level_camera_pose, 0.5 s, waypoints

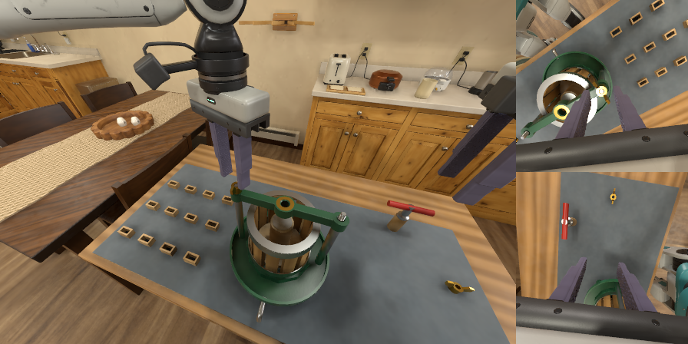R 340 213 216, 0 100 0, -34 0 -94, 56. L -46 238 261, 0 100 0, -73 0 68, 42. Base. Head 2 41. Camera 527, 0 66 75, 100 0 0
R585553304500600500466500406056 L489559315500600500427500568042 B500500500 E500500

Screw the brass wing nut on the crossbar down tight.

L489566315500600500419500559042
